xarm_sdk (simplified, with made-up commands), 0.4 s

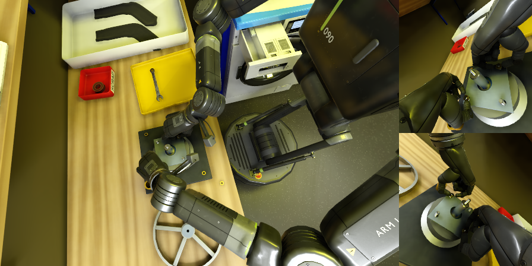R 478 6 72, 8 0 -100, 100 -2 8, 8, tips 17 31 106, 18 64 108, 7 43 74, -10 40 66, -22 39 60. L 561 88 72, 5 -8 -100, -54 84 -9, 8, tips 18 -30 107, 18 -63 108, 7 -43 74, -10 -40 66, -22 -39 59. Base. Camera 412 222 710, -2 -31 -95, -97 23 -6
right.set_servo_cartesian([477.8, 6.1, 72.1, 175.6, 0.1, 89.1])
right.set_gripper_position(68)
right.move_thumb(17.1, 30.8, 106.0)
right.move_index(17.6, 63.7, 107.8)
right.move_middle(6.6, 43.3, 74.3)
right.move_ring(-9.8, 40.5, 65.7)
right.move_little(-21.7, 38.8, 59.6)
left.set_servo_cartesian([560.8, 88.2, 72.3, -174.8, 0.0, -147.1])
left.set_gripper_position(69)
left.move_thumb(17.6, -30.3, 107.0)
left.move_index(17.9, -63.1, 107.9)
left.move_middle(6.6, -43.2, 74.0)
left.move_ring(-9.8, -40.3, 65.8)
left.move_little(-21.6, -39.2, 59.2)
base.move(0.0, 0.0, 0.0)

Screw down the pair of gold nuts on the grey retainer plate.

right.set_servo_cartesian([484.4, -1.9, 72.6, 175.7, 0.1, 93.6])
right.move_thumb(17.2, 30.9, 106.0)
right.move_index(17.3, 63.6, 107.6)
right.move_middle(6.5, 43.4, 74.5)
right.move_ring(-9.8, 40.5, 65.2)
right.move_little(-21.5, 38.7, 59.7)
left.set_servo_cartesian([570.4, 80.1, 72.3, -175.5, -0.3, -148.2])
left.set_gripper_position(68)
left.move_thumb(17.5, -30.5, 106.9)
left.move_index(17.8, -62.7, 107.8)
left.move_middle(6.6, -43.3, 74.2)
left.move_ring(-9.9, -40.4, 65.9)
left.move_little(-21.4, -39.1, 59.1)
base.move(0.0, -0.1, 0.0)
